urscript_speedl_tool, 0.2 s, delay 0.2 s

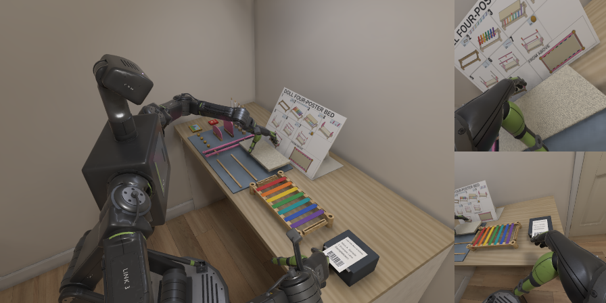R 133 659 447, -32 66 68, 94 18 28, 96, tips 15 -12 123, 21 106 124, 4 106 125, -13 107 122, -28 104 102. L 119 774 1126, 1 100 0, -88 1 -47, 96, tips 15 28 114, 21 -120 115, 4 -121 116, -13 -122 113, -28 -118 91. Base. Camera 839, -4 57 82, 100 7 0

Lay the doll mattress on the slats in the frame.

speedl(in_tool([0.000, 0.000, 0.000, 0.00, 0.00, 0.00]), a=5) # right
rq_move(0) # right
set_thumb([0.000, 0.000, 0.000]) # right
set_index([0.000, 0.000, 0.000]) # right
set_middle([0.000, 0.000, 0.000]) # right
set_ring([0.000, 0.000, 0.000]) # right
set_little([0.000, 0.000, 0.000]) # right
speedl(in_tool([0.001, 0.002, 0.036, 0.00, 0.00, 0.00]), a=5) # left
rq_move(0) # left
set_thumb([0.000, 0.002, -0.005]) # left
set_index([0.000, 0.000, 0.000]) # left
set_middle([0.000, 0.005, 0.000]) # left
set_ring([0.000, 0.000, 0.000]) # left
set_little([0.000, 0.000, 0.000]) # left
set_base([0.000, 0.000, 0.00])
